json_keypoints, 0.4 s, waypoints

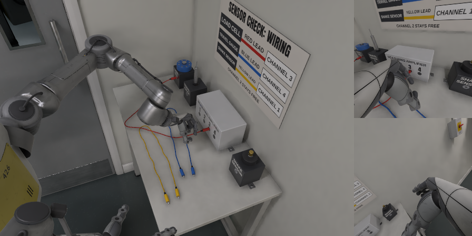R 470 -80 328, 45 74 -50, 84 -55 -5, 104, tips 9 -10 133, 25 112 135, 7 113 135, -11 113 131. L 625 340 109, 42 -30 -86, -54 -84 3, 10, tips 17 -32 122, 18 -70 124, 7 -47 80, -11 -43 71. Camera 525 -321 894, 4 70 -71, 100 -6 0
{"right": {"points": [415.4, -168.4, 387.8, 418.2, -45.8, 331.2, 521.7, -113.3, 325.3], "thumb": [8.8, -9.9, 133.1], "index": [24.9, 112.2, 134.9], "middle": [6.5, 112.7, 135.3], "ring": [-11.4, 113.1, 131.4]}, "left": {"points": [573.8, 375.9, 211.6, 616.4, 327.3, 109.3, 632.7, 352.8, 108.5], "thumb": [16.6, -31.7, 121.7], "index": [18.1, -69.8, 124.0], "middle": [7.1, -46.6, 80.0], "ring": [-10.9, -43.2, 71.2]}}

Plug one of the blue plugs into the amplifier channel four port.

{"right": {"points": [415.2, -168.4, 387.7, 418.1, -45.8, 331.2, 521.6, -113.4, 325.4]}, "left": {"points": [587.7, 343.0, 205.7, 604.2, 287.8, 99.3, 630.2, 304.2, 99.3], "thumb": [16.6, -31.8, 121.8], "index": [18.4, -69.6, 123.3], "middle": [7.1, -46.6, 80.2], "ring": [-10.9, -43.1, 71.2]}}
